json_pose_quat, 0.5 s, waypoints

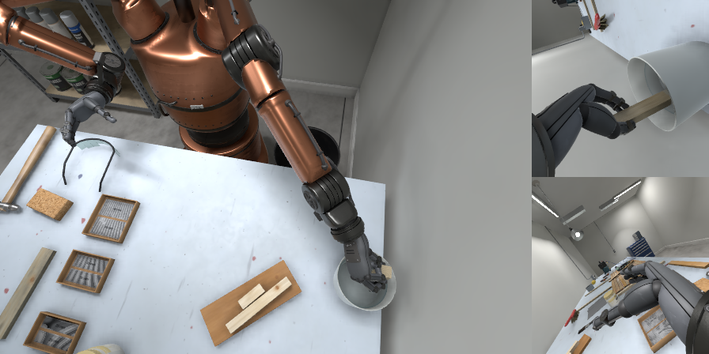R 478 -39 260, 67 74 -1, 74 -66 12, 81, tips 13 -10 103, 18 89 104, 3 90 105, -11 90 102. L 638 648 145, 2 82 -57, -100 2 0, 19, tips 12 -22 104, 20 -53 106, 6 -53 105, -8 -36 48. Camera 755 460 749, -43 -14 -89, -22 97 -5
{"right": {"position": [0.478, -0.039, 0.260], "rotation": [0.247, -0.631, -0.329, -0.658], "gripper": 0.081, "thumb": [0.013, -0.010, 0.103], "index": [0.018, 0.089, 0.104], "middle": [0.003, 0.090, 0.105], "ring": [-0.011, 0.090, 0.102]}, "left": {"position": [0.638, 0.648, 0.145], "rotation": [0.330, -0.619, 0.635, 0.324], "gripper": 0.019, "thumb": [0.012, -0.022, 0.104], "index": [0.020, -0.053, 0.106], "middle": [0.006, -0.053, 0.105], "ring": [-0.008, -0.036, 0.048]}}

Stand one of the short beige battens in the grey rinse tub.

{"left": {"position": [0.638, 0.648, 0.144], "rotation": [0.329, -0.619, 0.635, 0.324], "gripper": 0.030, "thumb": [0.012, -0.013, 0.104], "index": [0.020, -0.063, 0.106], "middle": [0.006, -0.062, 0.105], "ring": [-0.008, -0.035, 0.049]}}
